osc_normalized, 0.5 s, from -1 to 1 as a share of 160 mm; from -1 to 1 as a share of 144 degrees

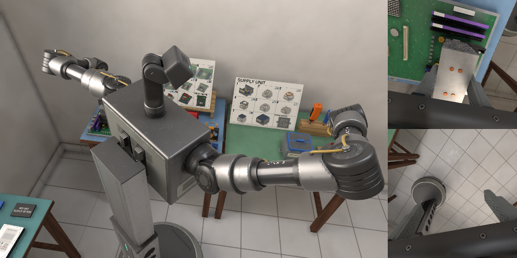R 400 -489 1321, 0 0 -100, 0 -100 0, 110. L 177 641 998, -1 0 -100, -78 -62 1, 48. Base. Camera -340 -548 2129, 50 47 -73, 72 -69 4

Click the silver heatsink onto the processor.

[0.000, 0.000, 0.000, 0.000, 0.000, 0.000, -1.00, -0.001, -0.005, -0.117, 0.000, 0.000, 0.000, 0.31, 0.000, 0.000, 0.000]
